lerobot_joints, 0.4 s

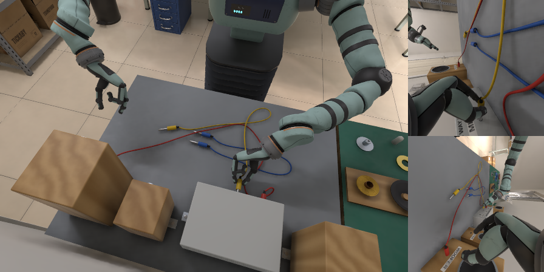R joints 66 88 -51 98 133 -51 -80, 592 -315 155, 66 -2 -75, -6 99 -9, 26, tips 12 13 104, 12 65 105, 5 37 62. L joints 71 44 -57 83 81 -39 -49, 670 64 44, 71 -4 -70, 5 100 0, 4, tips 14 -27 104, 13 -49 105, 6 -38 53. Torso joints 174. Base. Camera 897 -2 635, -50 -9 -86, -23 97 3
{"right_j1.pos": 66.4, "right_j2.pos": 88.0, "right_j3.pos": -51.4, "right_j4.pos": 98.3, "right_j5.pos": 132.8, "right_j6.pos": -51.0, "right_j7.pos": -80.0, "right_grip.pos": 32, "right_thumb_x.pos": 12.0, "right_thumb_y.pos": 12.7, "right_thumb_z.pos": 104.1, "right_index_x.pos": 12.4, "right_index_y.pos": 65.4, "right_index_z.pos": 105.2, "right_middle_x.pos": 5.4, "right_middle_y.pos": 36.7, "right_middle_z.pos": 62.1, "left_j1.pos": 70.9, "left_j2.pos": 44.0, "left_j3.pos": -57.4, "left_j4.pos": 83.1, "left_j5.pos": 80.5, "left_j6.pos": -38.6, "left_j7.pos": -49.3, "left_grip.pos": 5, "left_thumb_x.pos": 13.5, "left_thumb_y.pos": -27.1, "left_thumb_z.pos": 103.9, "left_index_x.pos": 13.2, "left_index_y.pos": -49.2, "left_index_z.pos": 105.3, "left_middle_x.pos": 5.6, "left_middle_y.pos": -37.9, "left_middle_z.pos": 52.9, "t1.pos": 173.5, "forward.pos": 0.0, "left.pos": 0.0, "turn_left.pos": 0.0}

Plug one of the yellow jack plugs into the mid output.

{"right_j1.pos": 66.5, "right_j2.pos": 88.1, "right_j3.pos": -51.4, "right_j4.pos": 98.4, "right_j5.pos": 132.9, "right_j6.pos": -51.1, "right_j7.pos": -80.0, "right_grip.pos": 32, "right_thumb_x.pos": 12.2, "right_thumb_y.pos": 12.8, "right_thumb_z.pos": 104.1, "right_index_x.pos": 12.6, "right_index_y.pos": 65.7, "right_index_z.pos": 104.9, "right_middle_x.pos": 5.4, "right_middle_y.pos": 37.4, "right_middle_z.pos": 62.5, "left_j1.pos": 71.8, "left_j2.pos": 44.3, "left_j3.pos": -58.6, "left_j4.pos": 82.6, "left_j5.pos": 81.1, "left_j6.pos": -37.7, "left_j7.pos": -49.5, "left_grip.pos": 0, "left_thumb_x.pos": 14.1, "left_thumb_y.pos": -33.6, "left_thumb_z.pos": 102.0, "left_index_x.pos": 14.1, "left_index_y.pos": -42.5, "left_index_z.pos": 103.2, "left_middle_x.pos": 5.6, "left_middle_y.pos": -37.9, "left_middle_z.pos": 52.8, "t1.pos": 172.9, "forward.pos": 0.2, "left.pos": 0.0, "turn_left.pos": 0.0}
